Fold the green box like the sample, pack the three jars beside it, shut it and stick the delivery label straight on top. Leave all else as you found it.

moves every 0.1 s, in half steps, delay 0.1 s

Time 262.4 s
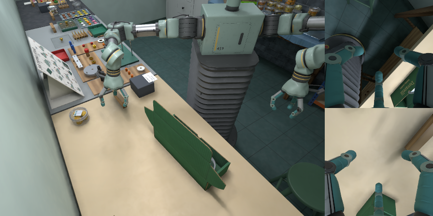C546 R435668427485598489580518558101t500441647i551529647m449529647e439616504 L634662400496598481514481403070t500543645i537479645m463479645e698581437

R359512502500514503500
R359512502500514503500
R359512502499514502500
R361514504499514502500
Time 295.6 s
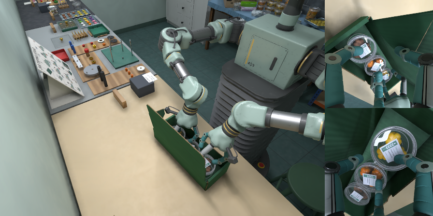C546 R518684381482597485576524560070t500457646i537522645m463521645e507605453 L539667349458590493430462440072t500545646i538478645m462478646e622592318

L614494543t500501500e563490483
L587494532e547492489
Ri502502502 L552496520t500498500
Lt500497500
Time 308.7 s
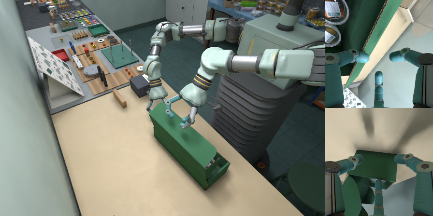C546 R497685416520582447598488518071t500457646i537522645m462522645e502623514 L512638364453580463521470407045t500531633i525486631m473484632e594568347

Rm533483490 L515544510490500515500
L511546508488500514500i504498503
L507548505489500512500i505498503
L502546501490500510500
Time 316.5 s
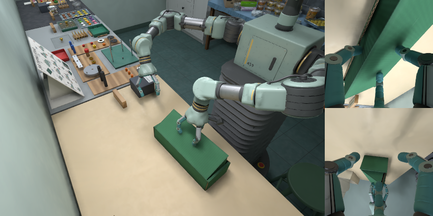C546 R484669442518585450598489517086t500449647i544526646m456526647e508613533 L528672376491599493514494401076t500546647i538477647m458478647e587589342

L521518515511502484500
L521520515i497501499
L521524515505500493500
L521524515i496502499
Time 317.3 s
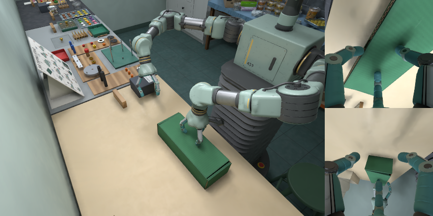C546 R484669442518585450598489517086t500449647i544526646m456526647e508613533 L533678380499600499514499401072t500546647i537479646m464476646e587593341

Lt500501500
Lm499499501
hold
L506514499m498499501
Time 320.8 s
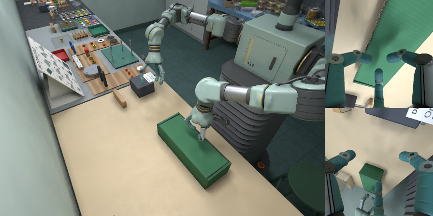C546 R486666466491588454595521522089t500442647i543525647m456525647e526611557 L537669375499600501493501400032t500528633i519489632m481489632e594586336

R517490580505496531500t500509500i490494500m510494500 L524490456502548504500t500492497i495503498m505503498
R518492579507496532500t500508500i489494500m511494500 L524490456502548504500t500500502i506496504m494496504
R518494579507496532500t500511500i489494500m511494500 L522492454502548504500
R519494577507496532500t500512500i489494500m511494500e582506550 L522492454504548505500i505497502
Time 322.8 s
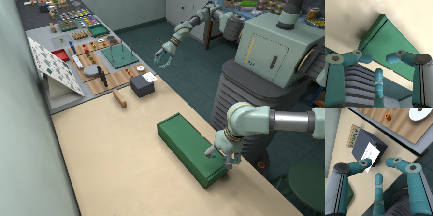C546 R490674512437568462558574535033t500475646i521512647m478512647e578621582 L550664346492599511403495474030t500524633i520489632m480489633e620585320

L503496500
hold
hold
L503498500
hold
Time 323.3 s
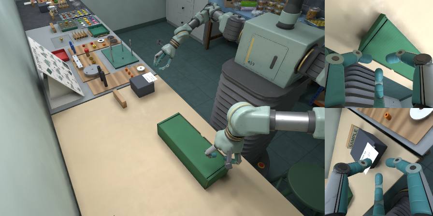C546 R490675512437567461558574534033t500475646i521512647m478512647e578621581 L550663346492599511403495475030t500524633i520489632m480489633e620585320

hold
R503496502 L506498499
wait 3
R485526487
R468552475500498500500
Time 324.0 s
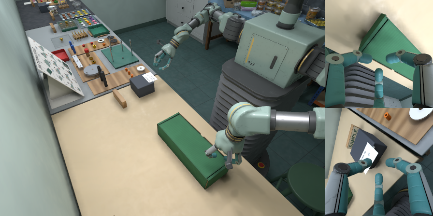C546 R490675512437567462558574534033t500475646i521512647m478512647e578621581 L550663346492599511403495475030t500524633i520489632m480489633e620585320

R459554469
R459534471 L502498501
R464512475
R469502478
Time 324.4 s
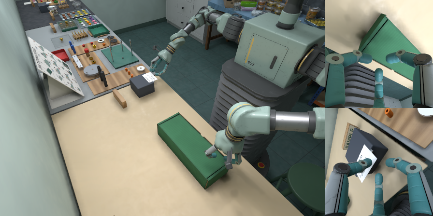C546 R483683508437567461557574535033t500475646i521512647m478512647e568626579 L550663346492599511403495475030t500524633i520489632m480489633e620585320

R479498485
hold
hold
hold
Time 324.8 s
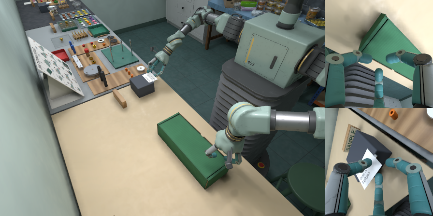C546 R480684506437567461557574535033t500475646i521512647m478512647e564626578 L550663346492599511403495475030t500524633i520489632m480489633e620585320

hold
R503494500t500504500i497498500m504498500
Ri496498500
R501492498t500504500i496497500m504498500
Rt500504500i496497500m505497500
R501492498t500504500i496497500
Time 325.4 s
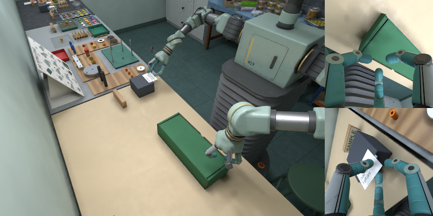C546 R479683506437567461557574535025t500480646i518510647m482510647e564625578 L550663346492599511403495475030t500524633i520489632m480489633e620585320

Rt500504500i495498500m505497500
R501492498t500504500i495498500m505497500
R501492498t500504500i495498500m505497500
R501492498t500504500i495497500m505497500
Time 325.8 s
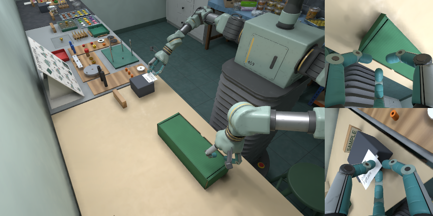C546 R479683505437567461557574535013t500485646i512507647m487507647e564625578 L550663346492599511403495475030t500524633i520489632m480489633e620585320

R501492498t500504500i495497500m505497500
Rt500504501i495497500m505497500
Rt500504500i495497499m505497499
Rt500505500
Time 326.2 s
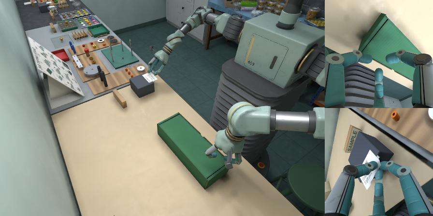C546 R479682505437567461557574535003t500489647i507504647m492504647e564625578 L550663346492599511403495475030t500524633i520489632m480489633e620585320

Rt500510494i487492491m514492491
Rt500519487i476486480m525485479
Rt500526480i468481468m533481468
Ri469482470
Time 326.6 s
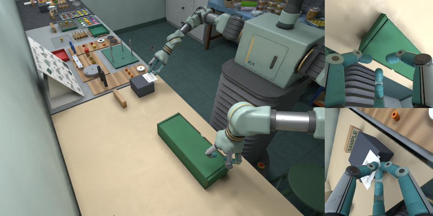C546 R479682505437567461557574535000t500491646i505503646m494503646e563625578 L550663346492599511403495475030t500524633i520489632m480489633e620585320

Rt500525482m531482470
R504492501
R502484497502500497500
R503476492503500495500
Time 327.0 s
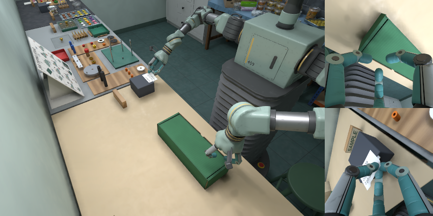C546 R479682505437567461557574535000t500492645i505502645m495503646e563625578 L550663346492599511403495475030t500524633i520489632m480489633e620585320

R504470488505500493500
R506468485505500493500t500524483
R507466480503500495500m531481470
R511466478502498497500
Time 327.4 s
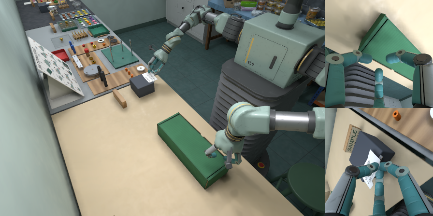C546 R479680504439570463560571536000t500493645i505502645m496504646e561622577 L550663346492599511403495475030t500524633i520489632m480489633e620585320

R514468476501498498500
R514470476
R516466477
R518468478i467484471
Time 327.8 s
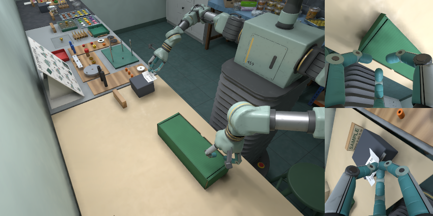C546 R480676501441572464562569538000t500492645i507501645m498505645e558621576 L550663346492599511403495475030t500524633i520489632m480489633e621585320

R519468479
R520462482
R519450484m527480472
R519434487
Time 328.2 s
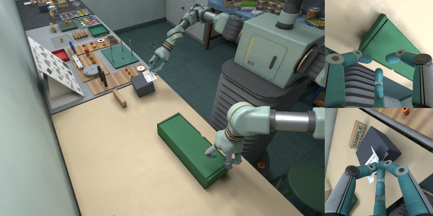C546 R482673498441572464562569538000t500493645i507500646m499506645e557620576 L550663346492599511403495475030t500524633i520489632m480489633e621585320

R520418489500500500500i466484470
R521408491e496496499
R516414494t500525483i467487472m523479474
R510434492t500524483i466488471
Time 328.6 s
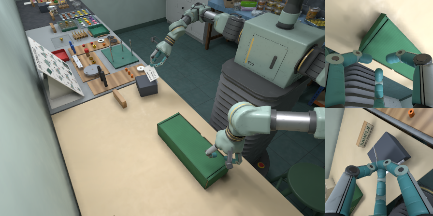C546 R485660495441572464562569538000t500492645i508498645m503506643e557619576 L551663346492599511403495475030t500524633i520489632m480489633e621585320

R506460495501500498500
hold
hold
R504494501
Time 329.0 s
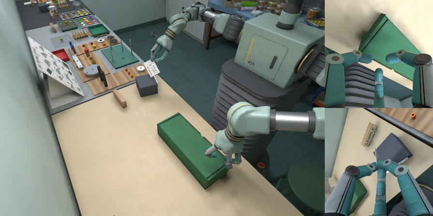C546 R485654495442573464562568538000t500492645i508498645m503506643e556618576 L550663346492599511403495475030t500524633i520489632m480489633e620585320

hold
R503496492501500498500 L502500501500502500500
R505494455503498495500 L492512511499510492500
R508492408507496490500 L481528523495520482500
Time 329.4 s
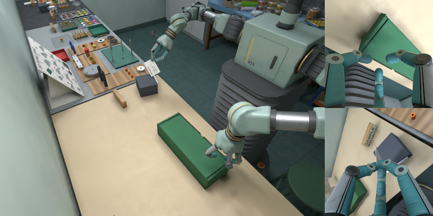C546 R486654494442573464562568538000t500492645i508498645m503506643e556618576 L550663346492599511403495475030t500524633i520489632m480489633e620585320

R510490370509494487500 L471542534494528474500
R511492356510496485500 L470546535495530469500
R516492352510496485500 L479534527496522478500
R523492352509496487500i465488470e357438363
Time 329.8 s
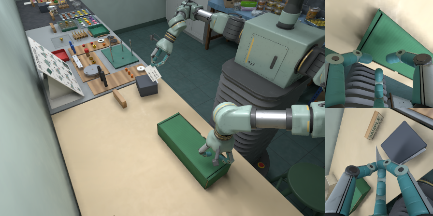C546 R487653475448579467566562543000t500492645i508498645m503506643e530608561 L546670351508599509401509489030t500524633i520489632m480489633e604587328

R535492356505496489500e376438352
R544492357e393442347 L506498502500502500500
R552494360e407454344
R558498362500498500500e419462333
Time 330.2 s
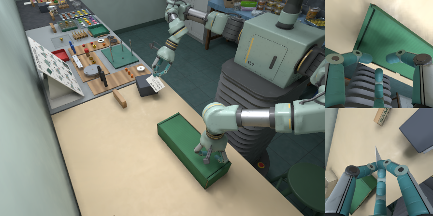C546 R492653452453583468569556546000t500492645i508498645m503506643e512599537 L546671352511599508401512493030t500524633i520489632m480489633e603588329

R563502366499498502500
R567502366
R571502367497500505500
R573502368497500505500
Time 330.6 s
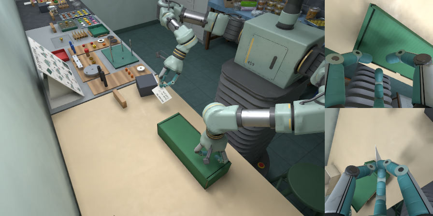C546 R499653433453582468568557547000t500492645i508498645m503506643e503595517 L545671352511599508401512493030t500524633i520489632m480489633e603588329

R576502368495500507500
R578506371494500508500e502490316
R581508374493500510500t500524484i464489469e518490317
R585508376492500511500e533482320
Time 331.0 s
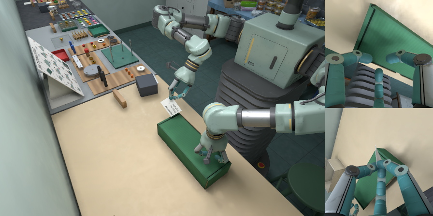C546 R511654412451580467566560545000t500492645i508498645m503506643e500593487 L546671352511599508401512493030t500524633i520489632m480489633e603587329

R586508377492498511500e552468324
R586508377491498513500e573450326
R585510382491500513500e593440333
R580516390492500511500e595458351
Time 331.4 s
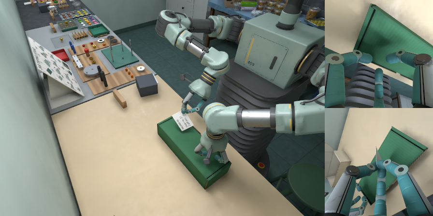C546 R525656389445575463562566542000t500492645i508498645m503506643e511585451 L546671352511599508401512493030t500524633i520489632m480489633e603587329

R559526419491500509500e573486392
R535538454e545508432
R512546486e524514463
R499548504e509518480
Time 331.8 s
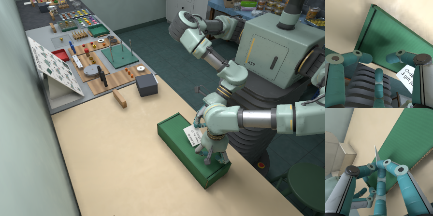C546 R534660376442571460559571540000t500492645i508498645m503506643e521583437 L546672351511599508401512493030t500524633i520489632m480489633e603587329

R492544514499498502500e499522492
R489540519498500503500t500521487i468488474m520481479e491528499
R489536522t500519488i469489476m519481480e489526502
R488534524498500503500t500520487i468489475m519481479e497516498
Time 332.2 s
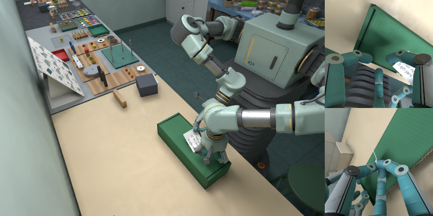C546 R533667377441570459558571539000t500493645i508498646m504506643e522585435 L546671352511599508401512493030t500524633i520489632m480489633e603587329

R489534522498500503500i467489474e511498488
R492534519498500503500t500521486i467489473m520481478e522486479 L500498507
R494534515498500503500i466488472m520480477e533482470 L487506525
R492530514498500503500t500522486m521480477e537480468 L473514545
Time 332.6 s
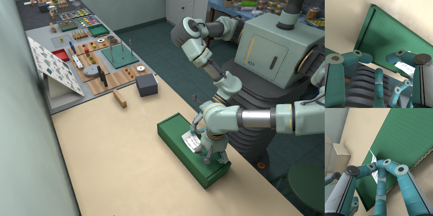C546 R531673380440568459557573538000t500492645i509498646m504506643e523586434 L546671352511599508401512493030t500524633i520489632m480489633e603587329

R495522511t500523485i465488471m521480476e530486475 L460520560
Ri465487470e516494487 L457524565
L461526558
L471528548
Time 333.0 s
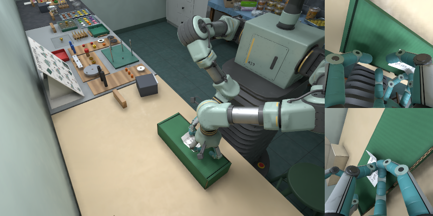C546 R530677382439567458556574538000t500492645i509498646m504506642e529583429 L540675360511599508401512493030t500524633i520489632m480489633e594591334

L480530535
L487528525
L494520515
hold
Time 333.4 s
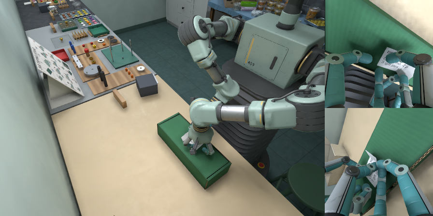C546 R530677382439567458556574538000t500492645i509498646m504506642e529583429 L536680366511599508401512493030t500524633i520489632m480489633e590594337

L499502504
hold
hold
Ri464488469m522480475
